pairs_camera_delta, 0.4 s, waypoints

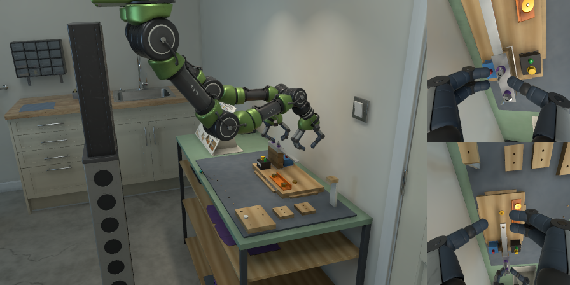R 388 27 1532, 3 94 34, -96 12 -25, 32, tips 0 -25 129, 12 24 130, -12 24 130. L 312 -7 1785, 27 91 31, -96 23 16, 26, tips 0 22 129, 12 -21 131, -12 -21 131. Base. Camera 778, -3 -94 -34

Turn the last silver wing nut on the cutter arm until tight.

R: position x=+0 y=+0 z=+0 grip=+1 thumb thumb_x=+0 thumb_y=+0 thumb_z=+0 index index_x=+0 index_y=+0 index_z=+0 middle middle_x=+0 middle_y=+0 middle_z=+0 | L: position x=+19 y=-28 z=+20 rotation rx=+5.8 ry=-14.8 rz=-13.0 grip=-6 thumb thumb_x=+0 thumb_y=-3 thumb_z=+0 index index_x=+0 index_y=+2 index_z=-1 middle middle_x=+0 middle_y=+2 middle_z=-1 | base forward=+0 left=+0 turn_left=+0.0
